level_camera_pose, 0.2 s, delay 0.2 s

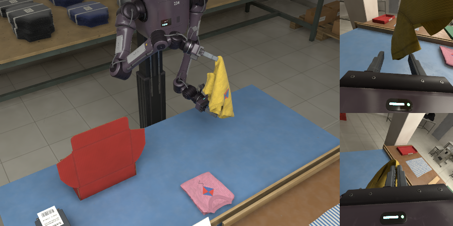R 205 827 1536, 91 37 -17, 2 -46 -89, 4. L 254 1194 1608, 74 21 -64, -65 0 -76, 57. Base. Camera 1350, -1 60 80, 100 1 0
R551707634591537483502454411004 L564799652574521436435500424057 B500500500

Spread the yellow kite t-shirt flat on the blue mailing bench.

R551707634591537483502453412004 L565799651574521436435500424054
